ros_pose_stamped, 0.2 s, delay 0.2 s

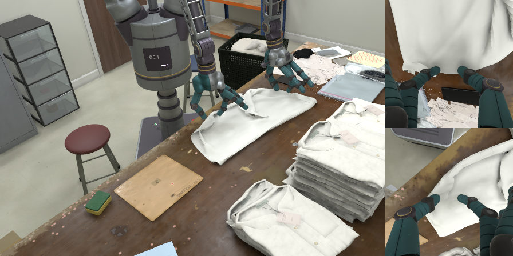R 533 270 843, 2 2 -100, -18 98 2, 52, tips 0 -41 232, 37 164 206, 0 39 235, -37 164 207. L 294 674 802, 19 17 -97, -75 -62 -25, 52, tips 0 42 232, 37 -164 206, 0 -39 234, -37 -164 207. Camera 1999 247 1851, -80 -4 -60, 2 99 -10
right_pose: {position: {x: 0.5334, y: 0.2702, z: 0.8429}, orientation: {x: -0.090, y: 0.996, z: 0.009, w: 0.010}}
right_gripper: {position: 0.0521}
right_thumb: {thumb_x: 0.0000, thumb_y: -0.0415, thumb_z: 0.2320}
right_index: {index_x: 0.0368, index_y: 0.1640, index_z: 0.2064}
right_middle: {middle_x: 0.0000, middle_y: 0.0389, middle_z: 0.2347}
right_ring: {ring_x: -0.0368, ring_y: 0.1640, ring_z: 0.2066}
left_pose: {position: {x: 0.2939, y: 0.6737, z: 0.8023}, orientation: {x: -0.898, y: 0.422, z: -0.052, w: 0.116}}
left_gripper: {position: 0.0519}
left_thumb: {thumb_x: 0.0000, thumb_y: 0.0415, thumb_z: 0.2320}
left_index: {index_x: 0.0368, index_y: -0.1644, index_z: 0.2064}
left_middle: {middle_x: 0.0000, middle_y: -0.0387, middle_z: 0.2344}
left_ring: {ring_x: -0.0368, ring_y: -0.1642, ring_z: 0.2067}

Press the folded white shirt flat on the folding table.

right_pose: {position: {x: 0.5314, y: 0.2674, z: 0.8629}, orientation: {x: -0.089, y: 0.996, z: 0.006, w: 0.007}}
right_thumb: {thumb_x: 0.0000, thumb_y: -0.0416, thumb_z: 0.2321}
right_index: {index_x: 0.0369, index_y: 0.1644, index_z: 0.2060}
right_middle: {middle_x: 0.0000, middle_y: 0.0389, middle_z: 0.2350}
right_ring: {ring_x: -0.0369, ring_y: 0.1644, ring_z: 0.2062}
left_pose: {position: {x: 0.2939, y: 0.6737, z: 0.8008}, orientation: {x: -0.897, y: 0.422, z: -0.053, w: 0.118}}
left_gripper: {position: 0.0544}
left_thumb: {thumb_x: 0.0000, thumb_y: 0.0440, thumb_z: 0.2327}
left_index: {index_x: 0.0369, index_y: -0.1646, index_z: 0.2067}
left_ring: {ring_x: -0.0369, ring_y: -0.1636, ring_z: 0.2068}
